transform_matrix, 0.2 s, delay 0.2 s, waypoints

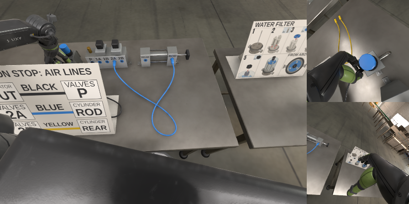R 365 -329 486, 0 0 -100, 100 0 0, 96, tips 15 -12 123, 21 106 124, 4 106 125, -13 107 122, -28 104 102. L 465 530 58, 16 -31 -94, 23 -91 34, 12, tips 15 -33 125, 23 -61 126, 6 -60 125, -10 -43 56, -22 -42 51. Base. Head 12 62. Camera 86 15 569, 46 10 -88, 21 -98 0
right matrix: 0.000 1.000 -0.002 0.365 1.000 0.000 0.000 -0.329 0.000 -0.002 -1.000 0.486; gripper: 0.096; thumb: 0.015 -0.012 0.123; index: 0.021 0.106 0.124; middle: 0.004 0.106 0.125; ring: -0.013 0.107 0.122; little: -0.028 0.104 0.102
left matrix: 0.962 0.226 0.156 0.465 0.265 -0.912 -0.314 0.530 0.071 0.343 -0.937 0.058; gripper: 0.012; thumb: 0.015 -0.033 0.125; index: 0.023 -0.061 0.126; middle: 0.006 -0.060 0.125; ring: -0.010 -0.043 0.056; little: -0.022 -0.042 0.051
base: 0.000 0.000 0.000
head: 0.209 1.082

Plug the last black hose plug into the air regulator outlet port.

right matrix: 0.000 1.000 0.000 0.364 1.000 0.000 0.001 -0.329 0.001 0.000 -1.000 0.486
left matrix: 0.954 0.242 0.179 0.455 0.287 -0.910 -0.298 0.525 0.091 0.336 -0.937 0.055; gripper: 0.019; thumb: 0.015 -0.029 0.125; index: 0.023 -0.064 0.125; middle: 0.007 -0.063 0.125; ring: -0.010 -0.043 0.059; little: -0.022 -0.040 0.054
base: 0.000 0.000 0.001
head: 0.204 1.079
